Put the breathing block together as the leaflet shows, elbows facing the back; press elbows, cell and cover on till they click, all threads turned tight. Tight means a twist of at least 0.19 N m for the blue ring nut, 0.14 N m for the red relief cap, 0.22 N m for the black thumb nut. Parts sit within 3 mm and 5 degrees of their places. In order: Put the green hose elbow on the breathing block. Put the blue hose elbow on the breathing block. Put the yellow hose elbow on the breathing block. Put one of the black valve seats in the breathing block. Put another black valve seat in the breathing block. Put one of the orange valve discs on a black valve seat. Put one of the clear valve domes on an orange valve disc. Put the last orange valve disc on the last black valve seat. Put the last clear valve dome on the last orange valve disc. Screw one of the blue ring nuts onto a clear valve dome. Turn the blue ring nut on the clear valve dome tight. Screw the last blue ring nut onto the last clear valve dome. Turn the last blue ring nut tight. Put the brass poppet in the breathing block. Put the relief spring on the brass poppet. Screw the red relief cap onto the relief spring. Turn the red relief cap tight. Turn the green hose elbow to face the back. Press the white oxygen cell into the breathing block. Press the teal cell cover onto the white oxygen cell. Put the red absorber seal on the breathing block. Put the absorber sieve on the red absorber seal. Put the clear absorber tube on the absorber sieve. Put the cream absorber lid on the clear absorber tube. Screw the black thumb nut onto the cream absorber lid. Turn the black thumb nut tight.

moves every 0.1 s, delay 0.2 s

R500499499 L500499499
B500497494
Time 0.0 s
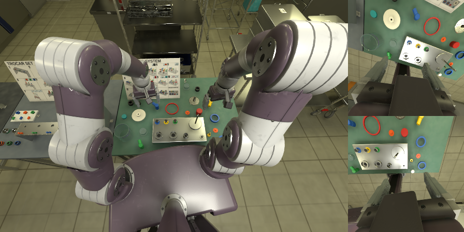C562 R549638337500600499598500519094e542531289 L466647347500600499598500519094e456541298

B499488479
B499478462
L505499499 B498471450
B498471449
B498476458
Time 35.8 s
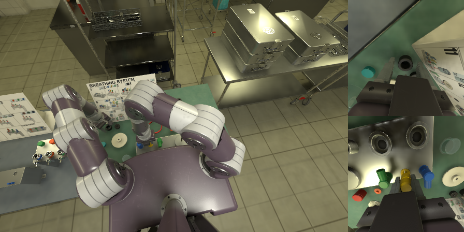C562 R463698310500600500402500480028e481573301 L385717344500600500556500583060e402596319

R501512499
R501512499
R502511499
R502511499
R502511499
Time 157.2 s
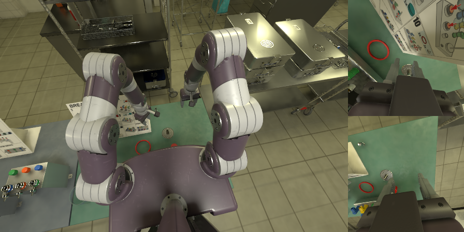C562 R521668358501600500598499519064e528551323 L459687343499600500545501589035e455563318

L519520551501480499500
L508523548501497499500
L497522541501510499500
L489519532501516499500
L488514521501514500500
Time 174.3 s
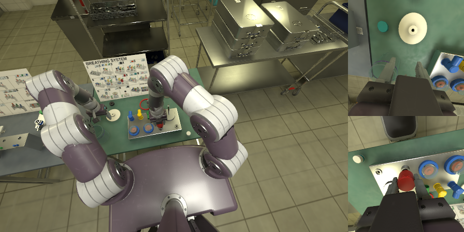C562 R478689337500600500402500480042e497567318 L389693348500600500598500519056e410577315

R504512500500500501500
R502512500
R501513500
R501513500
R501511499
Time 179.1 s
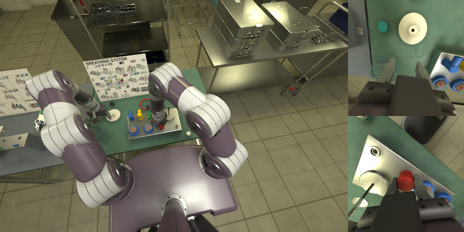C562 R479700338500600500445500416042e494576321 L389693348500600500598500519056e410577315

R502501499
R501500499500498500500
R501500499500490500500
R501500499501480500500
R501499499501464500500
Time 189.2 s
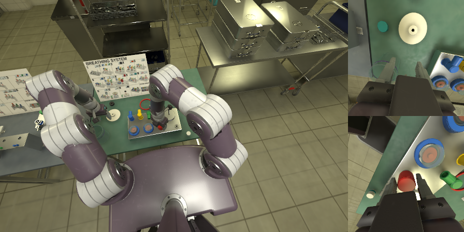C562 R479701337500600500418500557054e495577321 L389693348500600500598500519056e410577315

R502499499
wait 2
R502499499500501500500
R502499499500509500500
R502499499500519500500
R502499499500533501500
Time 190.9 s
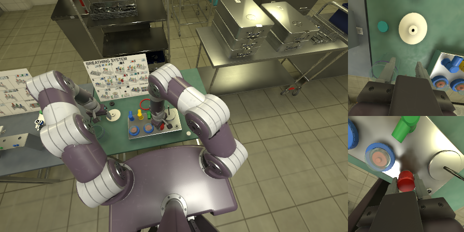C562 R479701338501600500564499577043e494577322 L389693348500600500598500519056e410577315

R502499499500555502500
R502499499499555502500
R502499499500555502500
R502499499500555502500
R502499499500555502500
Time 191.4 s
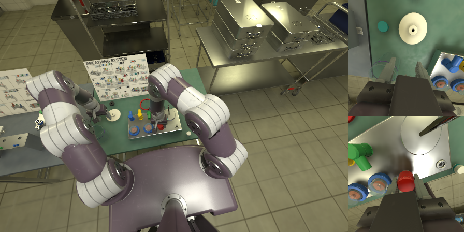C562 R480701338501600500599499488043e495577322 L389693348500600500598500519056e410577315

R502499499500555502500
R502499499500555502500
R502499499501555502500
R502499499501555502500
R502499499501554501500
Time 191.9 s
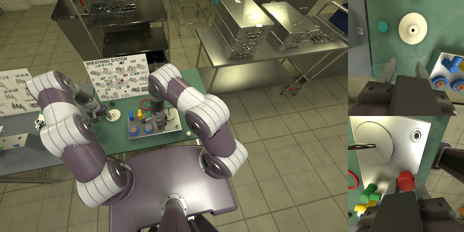C562 R479701337501600500543499410043e494577322 L389693348500600500598500519056e410577315

R502499499501551501500
R502499499501540501500
R502499499501527501500
R502499499501514501500
hold
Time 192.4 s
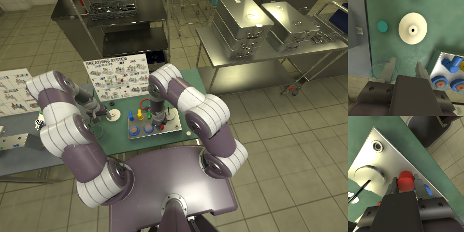C562 R479701337500600500455500411043e495577321 L389693348500600500598500519056e410577315

hold
R501499499500500500500
hold
hold
hold
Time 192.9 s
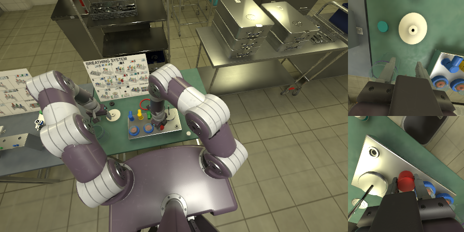C562 R479701337500600500444500417043e494577321 L389693348500600500598500519056e410577315

R502499499500500500511
hold
hold
R501499500501499501500
R501499500501492500500
R501499499500482500500
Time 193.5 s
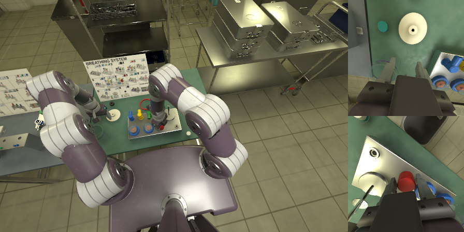C562 R479701337500600500444500417054e494577322 L389693348500600500598500519056e410577315

R501499499500467500500
R501499499501454500500
R501499499501447500500
R501499499500446500500
R501499499500446499500
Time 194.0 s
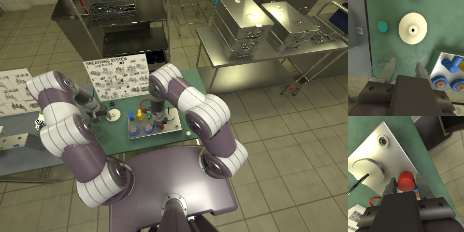C562 R479701338500600500487500401054e494577321 L389693348500600500598500519056e410577315

R501500499501446499500
R501500499501445500500
R501499499500445500500
R501499500500446500500
R501499500500446500500
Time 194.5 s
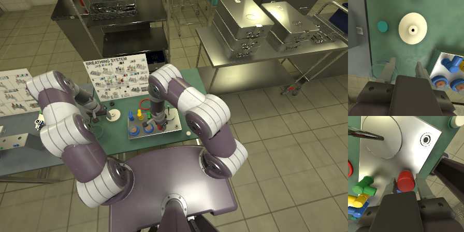C562 R479701337500600501577501436054e494577321 L389693348500600500598500519056e410577315

R502499499501445499500
R501499499501445499500
R501499499500446500500
R501499499500446500500
R501500499501445500500
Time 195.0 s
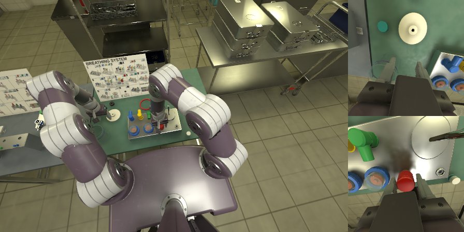C562 R479701337500600500595500531054e494577321 L389693348500600500598500519056e410577315

R501500499501445500500
R501499500501446499500
R501499500501446499500
R501499499501445500500
R501499499500446500500
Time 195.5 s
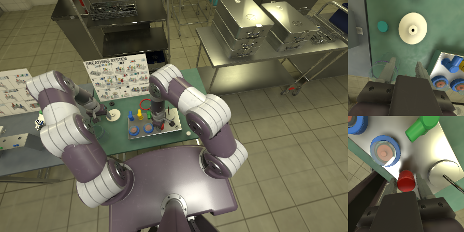C562 R479701338500600500525500597054e495577321 L389693348500600500598500519056e410577315

R502499499500447500500
R502499499501449500500
R501499499501460500500
R501499499501474500500
R501499500500487500500
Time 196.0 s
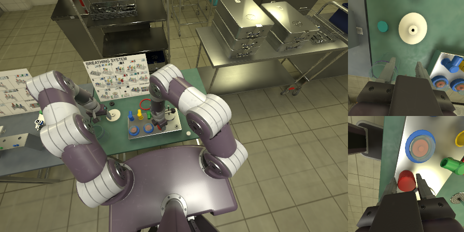C562 R479701337499600500433500575054e495577321 L389693348500600500598500519056e410577315

hold
hold
hold
R501499499501500500484
hold
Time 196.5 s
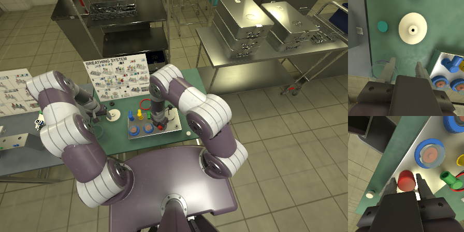C562 R479701338500600500417500556054e495577321 L389693348500600500598500519056e410577315

R501500499500500500500
hold
hold
R501500498500502500492
R501500498500509500500
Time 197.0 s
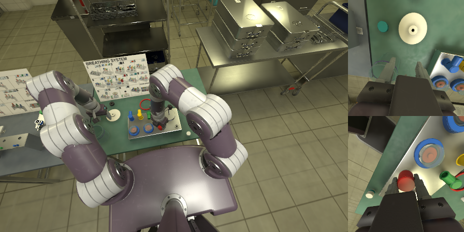C562 R479701338500600500417500556043e495577321 L389693348500600500598500519056e410577315

R501500498499519500500
R501500498499534500500
R501500498499548501500
R501500498499554501500
R501500499499556501500
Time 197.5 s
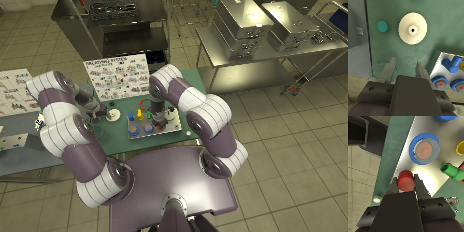C562 R479701338500600500436500577043e495577321 L389693348500600500598500519056e410577315

R501500499499556501500
R501500499499556501500
R501500499499556501500
R501500499499557501500
R501500499499557502500
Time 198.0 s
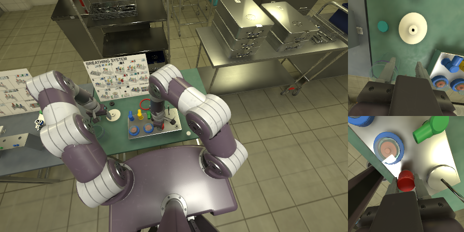C562 R479701338500600501532499595043e495577321 L389693348500600500598500519056e410577315

R501500499499556502500
R501500499499556502500
R501500499499556502500
R501500500499556502500
R502499500500557502500
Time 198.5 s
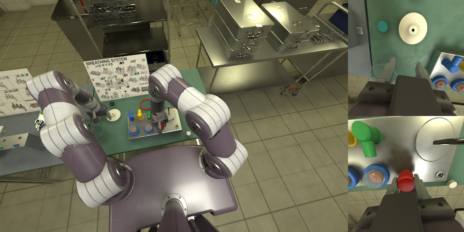C562 R479701338501600501598499521043e495577321 L389693348500600500598500519056e410577315

R502499500500557502500
R502499500500556502500
R502499500500552502500
R502499499500547502500
R502499499501537501500
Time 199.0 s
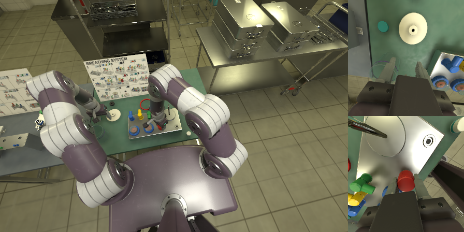C562 R480701338501600500568499426043e495577322 L389693348500600500598500519056e410577315

R502499499501526500500
R502499499500517500500
R501499499500511501500
R501499499
R501499499500504500500
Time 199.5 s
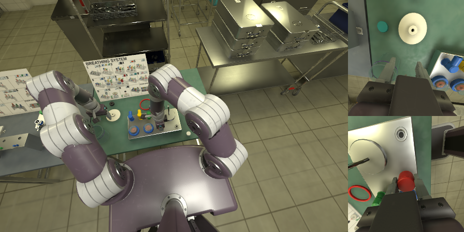C562 R479701337501600500518500402043e494577321 L389693348500600500598500519056e410577315

hold
hold
hold
R501499499500503500511
hold
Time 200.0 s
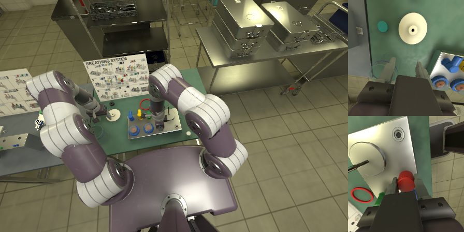C562 R479701337500600500514500401043e494577321 L389693348500600500598500519056e410577315

hold
R501498500501500501500
R501493500
R501486499
R501477499500498500500
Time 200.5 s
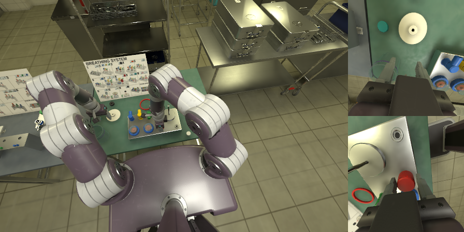C562 R479701338500600500512500401054e494577321 L389693348500600500598500519056e410577315

R499472502500494500500
R493478508500483500500
R487488515500471499500
R484494518500463499500
R483495520500460500500
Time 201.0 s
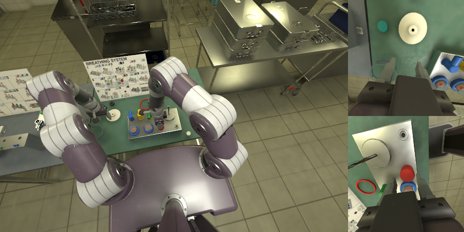C562 R478691339499600501524501403054e497569319 L389693348500600500598500519056e410577315

R484497520500460500500
R484499519501460500500
R483500519501460500500
R483501519501460500500
R484501519500461500500
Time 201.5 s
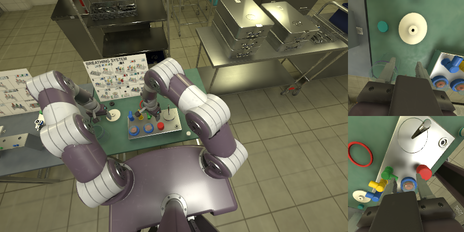C562 R469689350500600500582500442054e495573322 L389693348500600500598500519056e410577315

R485500518500463501500
R488499514501471501500
R493499509501480501500
R496499505501488500500
R498500502500494500500
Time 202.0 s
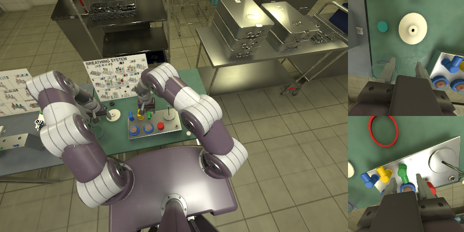C562 R460690359500600500600500506054e492580325 L389693348500600500598500519056e410577315

R499499501500497500500
R501499500
hold
hold
hold
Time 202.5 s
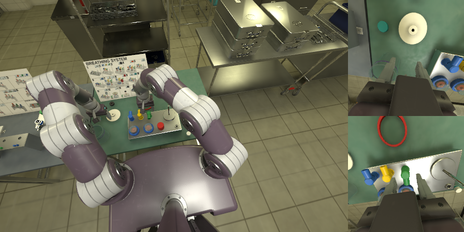C562 R458690361500600500598500518054e491582326 L389693348500600500598500519056e410577315

R501504499500502501490
R500509499500503501500
R500516499500503500500
R500520499501502500500
R501523499
R501522499500501500500
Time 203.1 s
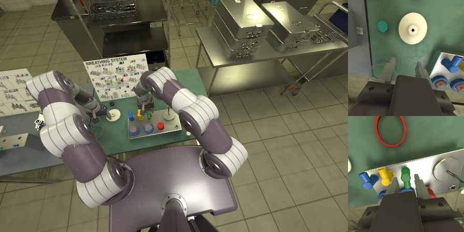C562 R458695361500600500599500515044e490585327 L389693348500600500598500519056e410577315

R501518499
R501512499
R501505499
R501501499
hold
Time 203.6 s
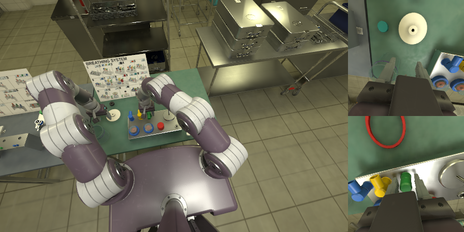C562 R458705361500600500599500513044e489594328 L389693348500600500598500519056e410577315

hold
R501499500501500501482
hold
R502499499500500500500
hold
hold
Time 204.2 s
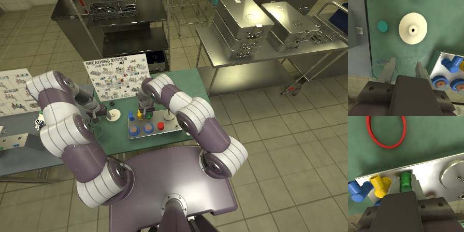C562 R458705361499600501599501513029e489594328 L389693348500600500598500519056e410577315

R502499499500500500496
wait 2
R502499499500498500500
R502499499500496500500
R502499499500493500500
R502499499500490500500
R502499499500490500500
